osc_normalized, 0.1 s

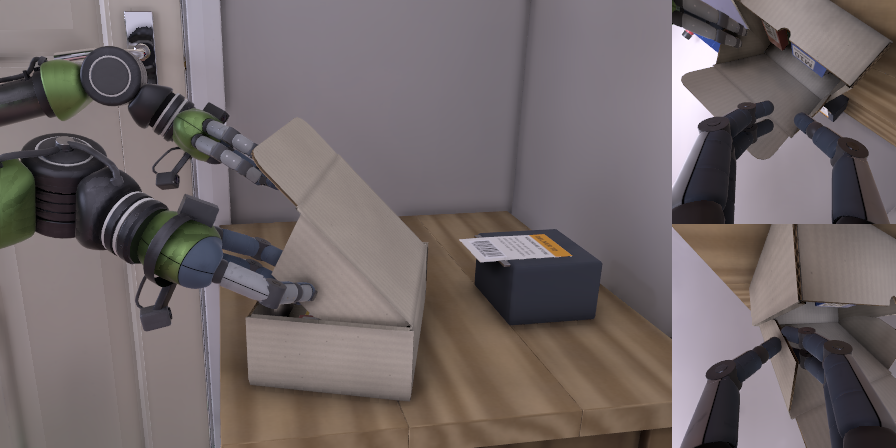R 512 -125 107, 90 5 -43, -6 100 0, 0, tips 0 -10 143, 12 6 146, -12 4 143. L 514 87 162, 61 -74 -29, 49 64 -59, 22, tips 0 20 146, 12 -19 147, -12 -19 147. Base. Camera 404 -716 377, 22 92 -33, 97 -24 0

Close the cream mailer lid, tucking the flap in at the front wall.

[0.000, 0.000, 0.000, 0.000, 0.000, 0.000, 1.00, 0.000, 0.000, 0.000, 0.000, 0.000, 0.000, 0.000, 0.000, 0.000, -0.019, -0.026, 0.039, -0.066, 0.057, 0.045, 0.66, 0.000, 0.000, 0.000, 0.000, 0.000, 0.000, 0.000, 0.000, 0.000, 0.000, 0.000, 0.000]
